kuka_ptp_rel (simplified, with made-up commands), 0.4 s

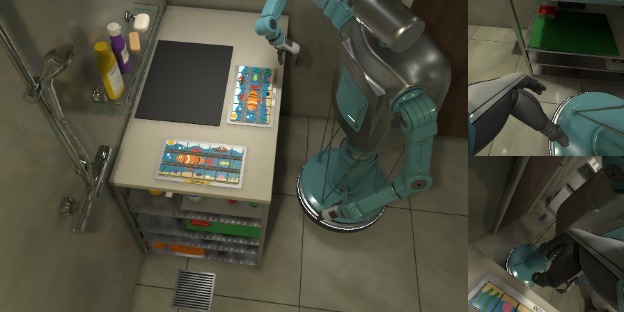R joints 114 78 -116 129 121 -89 -108, 263 -306 919, 0 0 -100, -90 43 0, 44, tips 15 17 124, 21 76 126, 4 76 125. L joints -8 18 -16 67 52 -36 1, 213 190 472, -42 -51 -75, -87 -3 50, 96, tips 15 12 123, 21 -106 124, 4 -106 125. Torso joints 263. Base. Camera 882 861 2219, -17 -52 -84, -95 31 0

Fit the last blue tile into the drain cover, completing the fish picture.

END
